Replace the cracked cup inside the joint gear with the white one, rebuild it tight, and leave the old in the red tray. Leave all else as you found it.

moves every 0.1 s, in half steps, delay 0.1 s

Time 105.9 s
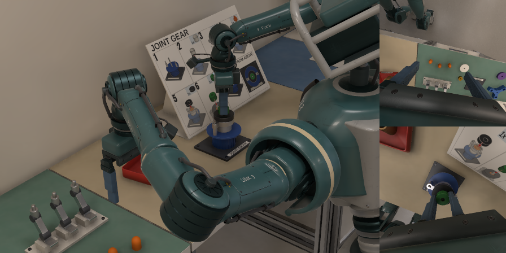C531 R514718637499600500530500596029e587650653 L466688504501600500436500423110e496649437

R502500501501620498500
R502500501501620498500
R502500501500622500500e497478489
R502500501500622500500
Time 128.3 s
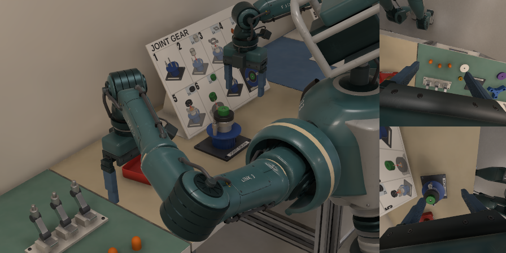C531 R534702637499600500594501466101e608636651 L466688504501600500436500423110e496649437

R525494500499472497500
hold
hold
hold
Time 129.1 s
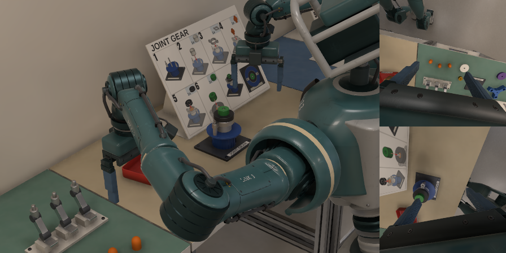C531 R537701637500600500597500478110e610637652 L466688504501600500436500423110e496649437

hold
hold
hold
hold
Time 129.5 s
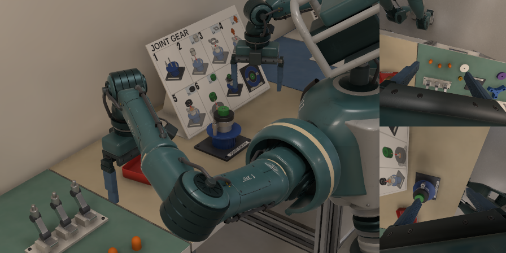C531 R537701637500600500597500478110e610637652 L466688504501600500436500423110e496649437

done
